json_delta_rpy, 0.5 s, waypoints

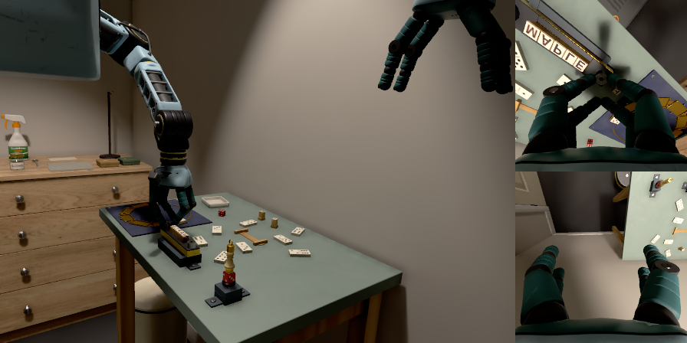R 462 -359 381, 0 0 -100, 0 100 0, 112, tips 19 -66 131, 19 66 131, -19 66 131, -19 -66 131. L 324 152 58, 0 0 -100, -61 79 0, 13, tips 19 15 131, 19 -14 131, -19 -7 128, -19 7 128. Base. Camera 7 -599 343, 58 79 -20, 81 -58 6

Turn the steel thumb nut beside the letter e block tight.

{"right": {"position": {"x": 0.1, "y": -0.1, "z": -0.3}, "index": {"index_x": 0.0, "index_y": -0.1, "index_z": 0.0}}, "left": {"position": {"x": 3.2, "y": -2.3, "z": 0.0}, "rotation": {"roll": -0.1, "pitch": 0.2, "yaw": -7.0}, "grip": 0.00, "thumb": {"thumb_x": -0.9, "thumb_y": -3.8, "thumb_z": -1.0}, "index": {"index_x": 0.0, "index_y": 7.1, "index_z": -2.9}, "middle": {"middle_x": 0.0, "middle_y": -2.0, "middle_z": 0.5}, "ring": {"ring_x": 0.0, "ring_y": 1.9, "ring_z": 0.3}}, "base": {"forward": -0.1, "left": 0.0, "turn_left": 0.1}}
